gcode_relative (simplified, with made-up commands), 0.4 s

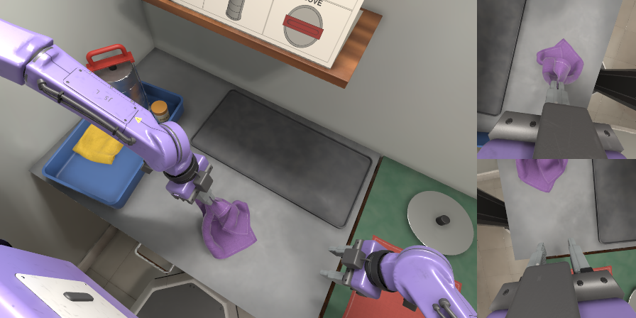R 410 -237 141, -4 39 -92, 100 9 0, 46. L 375 82 155, 5 -35 -94, -99 -14 0, 2. Base. Camera 219 -79 798, 40 22 -89, 55 -84 4

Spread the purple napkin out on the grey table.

T1 G91 G1 X-0.5 Y5.8 Z-4.8 A-0.9 B-0.4 C0.0 S45.9
T2 G91 G1 X-3.3 Y31.8 Z-32.2 A-0.6 B-0.1 C0.1 S0.0
